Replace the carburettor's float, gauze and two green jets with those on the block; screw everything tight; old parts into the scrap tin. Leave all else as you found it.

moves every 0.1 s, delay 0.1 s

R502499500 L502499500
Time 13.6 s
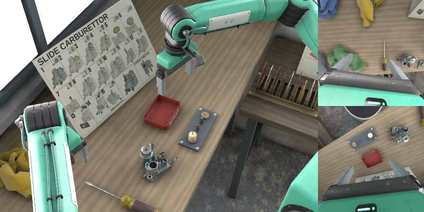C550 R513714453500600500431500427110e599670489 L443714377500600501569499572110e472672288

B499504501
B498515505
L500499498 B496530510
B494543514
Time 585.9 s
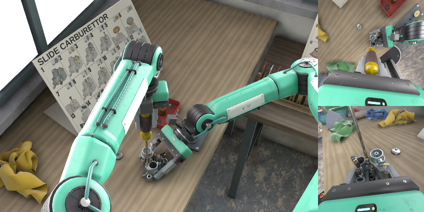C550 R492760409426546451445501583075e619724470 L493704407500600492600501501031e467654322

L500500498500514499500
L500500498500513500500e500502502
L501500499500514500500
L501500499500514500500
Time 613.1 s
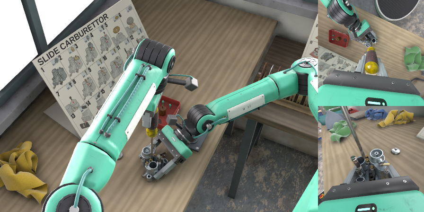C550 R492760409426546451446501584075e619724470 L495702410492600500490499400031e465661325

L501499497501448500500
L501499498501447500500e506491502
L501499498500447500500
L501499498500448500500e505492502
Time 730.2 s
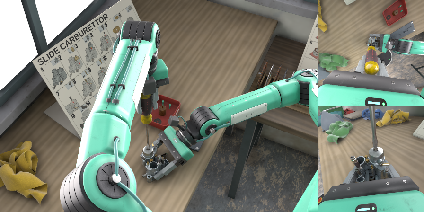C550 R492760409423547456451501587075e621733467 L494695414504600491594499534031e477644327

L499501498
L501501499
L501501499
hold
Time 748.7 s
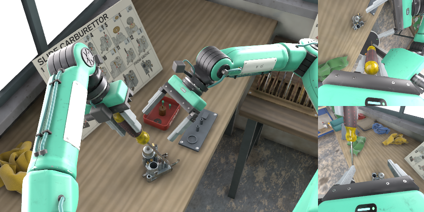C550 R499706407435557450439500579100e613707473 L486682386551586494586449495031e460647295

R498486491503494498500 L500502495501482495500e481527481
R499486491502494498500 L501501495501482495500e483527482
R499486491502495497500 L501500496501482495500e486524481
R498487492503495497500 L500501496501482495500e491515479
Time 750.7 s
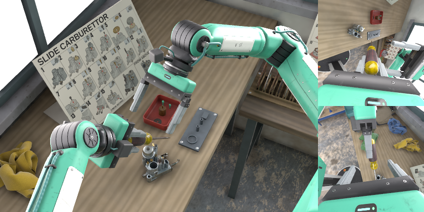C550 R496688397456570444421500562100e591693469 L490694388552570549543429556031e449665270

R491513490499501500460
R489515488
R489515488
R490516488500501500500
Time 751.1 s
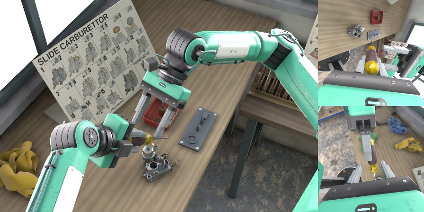C550 R491694393456570444422501562058e587696468 L490694388552570549543429556031e449664270

R491514490
R494507494
hold
hold
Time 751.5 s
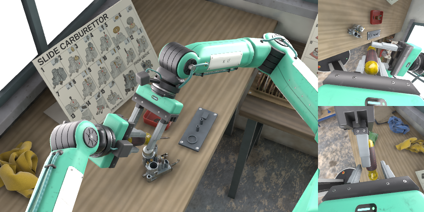C550 R488699390456570444422501563058e584697467 L490694388552570549543429556031e449664270

hold
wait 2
R502500500
hold
R502499500
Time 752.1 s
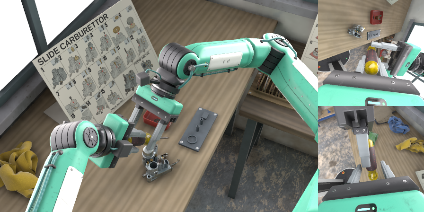C550 R488699390456570444422501563058e584698467 L490694388552570549543429556031e449664270

hold
hold
R501499500499500500460
R501499500499500500460
R501499499500500500460
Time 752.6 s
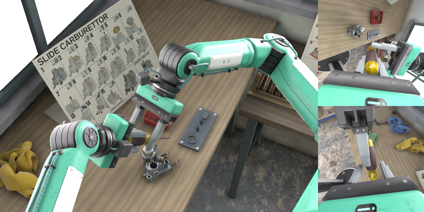C550 R488699390456570443422502563033e585698467 L490694388552570549543429556031e449664270

R501499499500500500467
hold
hold
R501499499 L501499500500500500529
hold
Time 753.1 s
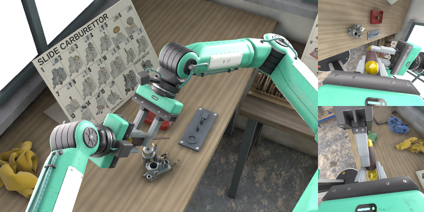C550 R488699390456570443422502563030e585698467 L490694388552570548543429556031e449665270

hold
hold
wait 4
L502499500
hold
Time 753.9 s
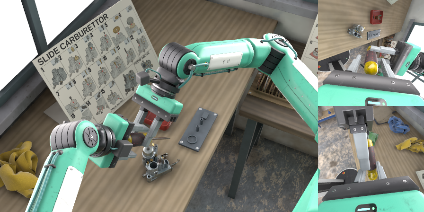C550 R488699390456570443422502563030e585698467 L490694388552570548543429556060e449665270

hold
hold
L496491493
L491482486
L488478483
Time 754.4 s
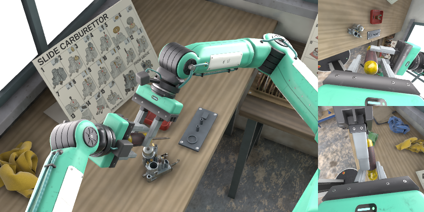C550 R488699390456570443422502563030e585698467 L488692387552570549543429556060e449664267

L487478482
L485480479499500501500e504495484
R501500500501499500500 L482483475498499503500
R501502498503496501500 L476490469496499506500
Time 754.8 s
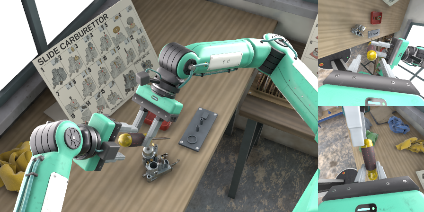C550 R488699390456570443422502563030e584698467 L482683378552571548544430556060e451663259

R501504496505491501500 L470499464494499508500
R501508495507487501500 L468503461492498509500e506498477
R500510494508485502500 L468504460491498509500e506499478
R501510494508484502500 L469504460492498510500e506500480
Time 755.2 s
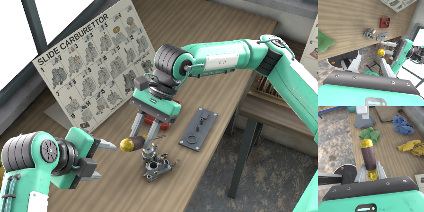C550 R488702389463574443414496550030e580698465 L469683363541580543550441563060e454663248

R501510495509483502500 L468505461492499510500e506501481
R501509495509483502500 L470503463492499509500e506500483
R501509495509483502500 L472503466492498508500
R501510495509484502500 L478502472494499507500
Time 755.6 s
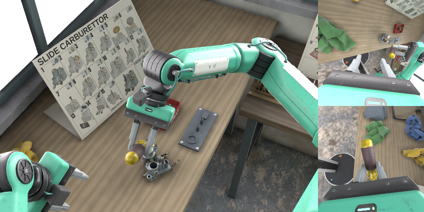C550 R488707386475580446404488526030e573698462 L455685346529589534555455570060e456663240

R501510495509484502500 L484502480495499506500
R500510496508483502500 L492500490
R500510496508483502500 L499499497
R501510496509484502500
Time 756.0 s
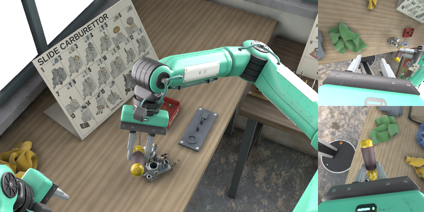C550 R487712384486586451401483499030e567698458 L448686339523593529557463573060e457664237

R501509496509484503500
R501509496509483503500
R500509496509483502500
R499509497509484502500
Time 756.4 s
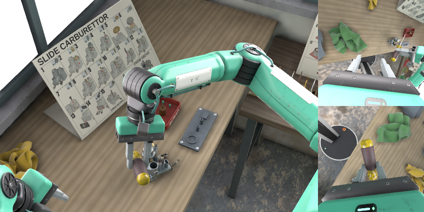C550 R487717382494592461406482472030e562696455 L449686339523593529557463573060e457664237

R500509497509484502500
R501509497509483502500
R500510496509483502500
R499510496508484502500
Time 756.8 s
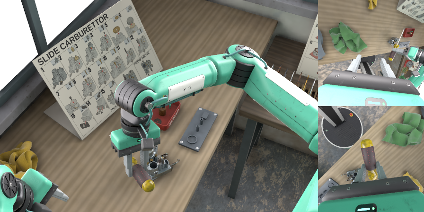C550 R486721381499596473417485447030e556695451 L448686339523593529557463573060e457664237

R499510497508484502500e491494492
R500511497509483502500
R499513497509483502500
R499517497509484502500
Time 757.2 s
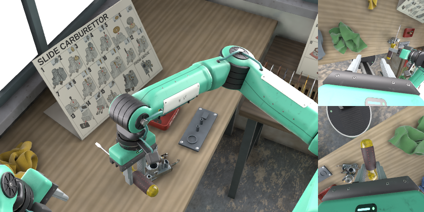C550 R486727379502599486433491426030e552693447 L449686339523593529557463573060e457664237

R499521497509484502500
R499531497507486502500
R500541498505489502500
R501547499503494501500
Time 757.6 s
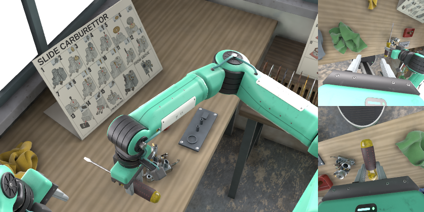C550 R484739378501600498451499413030e550697444 L448686339523593529557463573060e457664237

R501547500
R501538500
R501528500500500501500
R502514500
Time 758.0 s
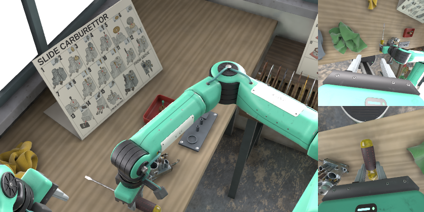C550 R484757378500600500454500411030e550706444 L448686339523593529557463573060e457664237

hold
hold
R501499500
hold
hold
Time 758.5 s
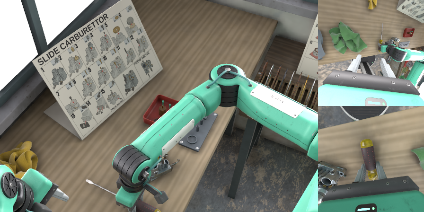C550 R484760378500600500454500411030e550706444 L448686339523593529557463573060e457664237

L502499501
hold
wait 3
R501501500
R501502500
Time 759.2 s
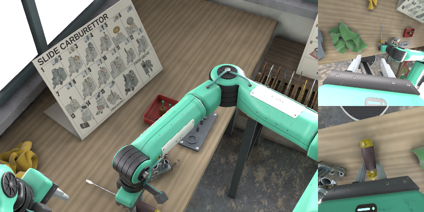C550 R484760378500600500454500411030e550707444 L449686339523593529557463573060e457664237

R502502500
R502501501
R501501501
R501502500
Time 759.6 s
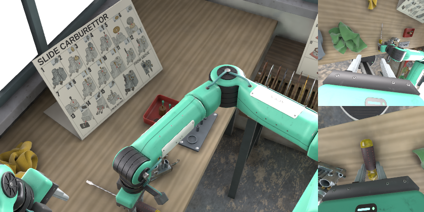C550 R484761378500600500454500411030e550707444 L449686339523593529557463573060e457664237

R501502500
R501499500
hold
hold
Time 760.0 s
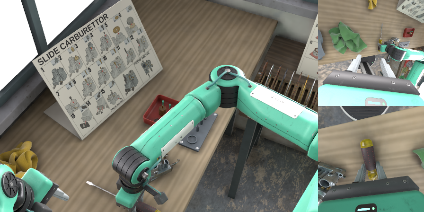C550 R484761378500600500454500411030e550707444 L449686339523593529557463573060e457664237

R501499501500500500500
hold
R501499500
R501499500500500500522
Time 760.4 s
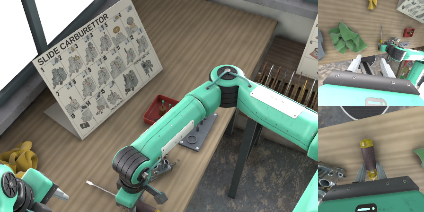C550 R484761378500600500454500411030e550707444 L449686339523593529557463573060e457664237

hold
hold
hold
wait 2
R502487500
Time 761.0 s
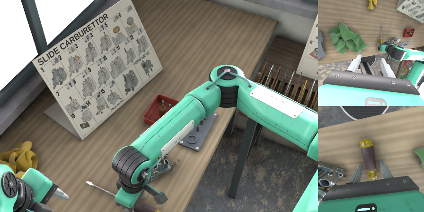C550 R484761378501600500454500411052e550707444 L449686339523593529557463573060e457664237

R502476500
R503470500
R506469501
R513464504
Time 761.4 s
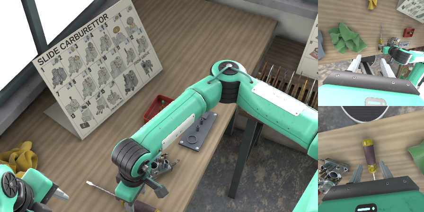C550 R485750378500600500454500411052e550701445 L449686339523593529557463573060e457664237

R519457506
R522453507
R523452507e514466510
R523453507e516460509
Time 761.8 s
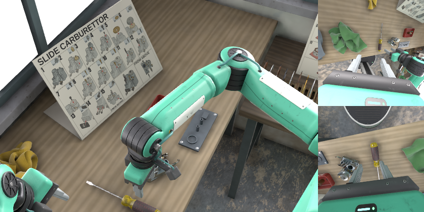C550 R494731381500600500454500411052e556689450 L449686339523593529557463573060e457664237

R521455507500500500500e515467507
R517464506e512478505
R513474504e510480503
R508486502e506486501
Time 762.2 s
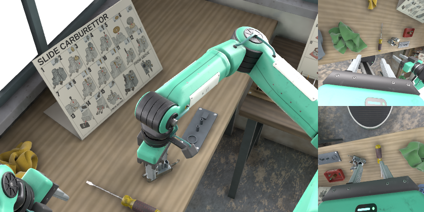C550 R501715383500600500454500411052e562677452 L449686339523593529557463573060e457664237

hold
R501499500
hold
hold
